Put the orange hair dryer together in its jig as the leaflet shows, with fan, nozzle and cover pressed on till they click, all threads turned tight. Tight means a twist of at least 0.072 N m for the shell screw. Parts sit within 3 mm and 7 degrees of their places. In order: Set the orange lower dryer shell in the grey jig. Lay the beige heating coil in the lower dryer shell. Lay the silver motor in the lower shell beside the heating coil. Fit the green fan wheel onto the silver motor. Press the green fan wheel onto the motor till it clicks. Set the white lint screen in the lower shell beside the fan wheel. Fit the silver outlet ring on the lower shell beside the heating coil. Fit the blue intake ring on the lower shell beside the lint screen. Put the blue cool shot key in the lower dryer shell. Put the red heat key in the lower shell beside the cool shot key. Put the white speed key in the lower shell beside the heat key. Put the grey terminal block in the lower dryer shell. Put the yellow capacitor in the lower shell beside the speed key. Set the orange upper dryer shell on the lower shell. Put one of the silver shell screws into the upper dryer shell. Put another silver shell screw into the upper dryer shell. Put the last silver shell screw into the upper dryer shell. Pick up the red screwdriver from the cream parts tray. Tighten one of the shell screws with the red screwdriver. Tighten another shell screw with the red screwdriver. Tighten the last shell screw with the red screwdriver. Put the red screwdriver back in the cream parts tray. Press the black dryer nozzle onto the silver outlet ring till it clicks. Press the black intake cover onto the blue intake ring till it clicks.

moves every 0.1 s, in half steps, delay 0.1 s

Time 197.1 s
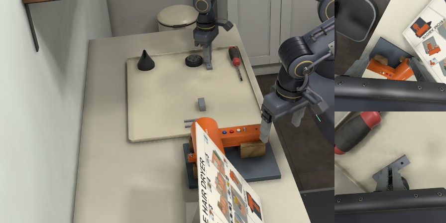C535 R515757687500600500456500410008e559635672 L549710517489598517415500447089e624613511

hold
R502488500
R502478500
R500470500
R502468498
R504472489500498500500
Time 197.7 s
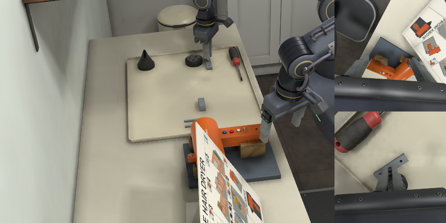C535 R515752687500600500456500410008e561633672 L549710517489598517415500447089e624613511

R507480476
R511484457500494500500
R516486437500492500500
R519486416500490500500
R521484404500490500500
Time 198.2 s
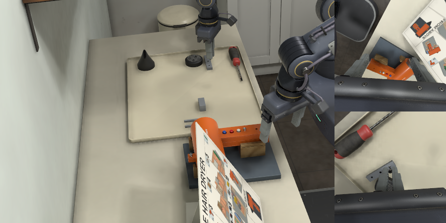C535 R517748676500600500460500408008e564628667 L549710517489598517415500447089e624613511

R523484395500488500500
R523484395500488500500
R523484397500488500500
R523484395498488500500
R524484399498488500500
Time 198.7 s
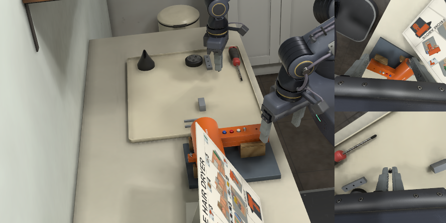C535 R523744649500600501470501404008e568622655 L549710517489598517415500447089e623613511

R523484397500486498500
R523484395500486498500
R523484397500488500500
R525482397498488500500
R525484397498488500500
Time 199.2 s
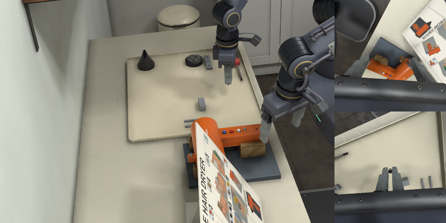C535 R528740621500600501482501402008e571619643 L549710517489598517415500447089e623613511

R523484397498488500500
R521484397500488500500
R521484397500488500500
R522484399500488500500
R523482397498488500500
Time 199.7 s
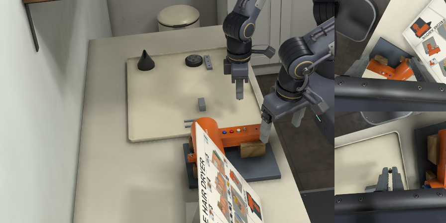C535 R534736593500600501493501400008e573618630 L549710517489598517415500447089e623613511

R524484399498488500500
R522486401498488500500
R522488408500488500500
R519492423500490500500
R516500439498492500500
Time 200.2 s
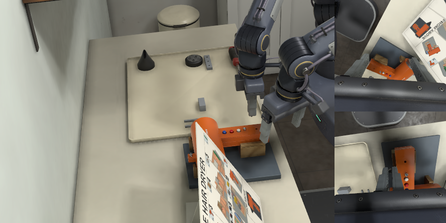C535 R540732567500600501504501400008e574621615 L549710517489598518415500447089e623613511

R510514467
R505522485
R501516494
hold
hold
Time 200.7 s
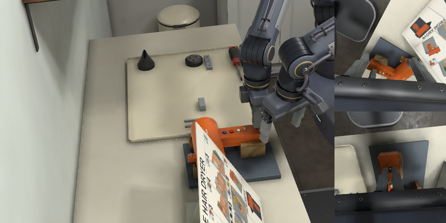C535 R541736559500600500507500400008e574624608 L549710517489598518415500447089e623613511

R503498504500498500500
hold
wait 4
R501498504
hold
hold
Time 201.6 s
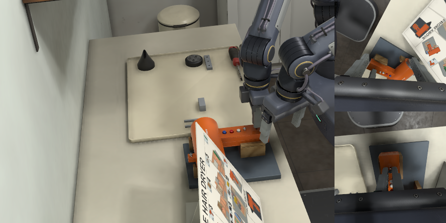C535 R541735560500600500507500400008e574624609 L549710517489598518415500447089e623613511

hold
R502500502500500498500
R502504502499502496500
R502508502499502496500
R502508502
R502508502
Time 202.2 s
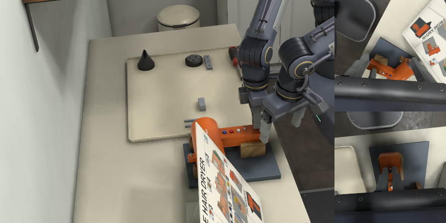C535 R542737560502600500507500400008e572625609 L549710517489598518415500447089e623613511

R500508502
R501506504
hold
R500498502
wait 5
R501498504500500500508
hold
hold
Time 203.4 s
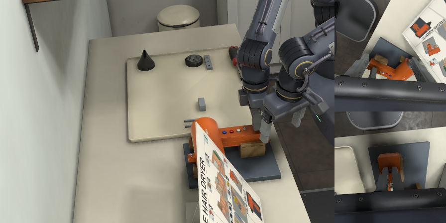C535 R542738560502600500507499400008e572626608 L549710517489598518415500447089e623613511

hold
hold
hold
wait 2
R502482508500496500500
R501466516500494500500
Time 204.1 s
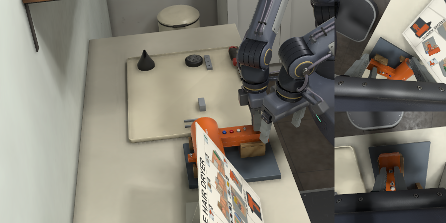C535 R541738560502600500507500400016e572626608 L549710517489598518415500447089e623613511

R503472534500488500500
R502486551500480500500
R501500571500474500500
R500506588500468500497
R502510596502464498500
